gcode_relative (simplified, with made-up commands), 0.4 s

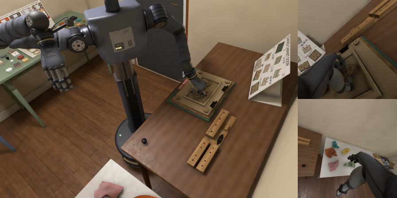R 401 -300 563, 0 0 -100, 100 0 0, 96, tips 15 -12 123, 21 106 124, 4 106 125, -13 107 122, -28 104 102. L 305 382 39, 0 0 -100, -86 -50 0, 20, tips 17 -23 106, 17 -70 107, 7 -45 63, -11 -43 56, -22 -42 51. Base. Camera 1104 -182 1052, -66 18 -72, 38 92 -11

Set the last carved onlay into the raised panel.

T2 G91 G1 X-1.5 Y-0.2 Z-1.9 A0.0 B0.0 C0.0 S5.0
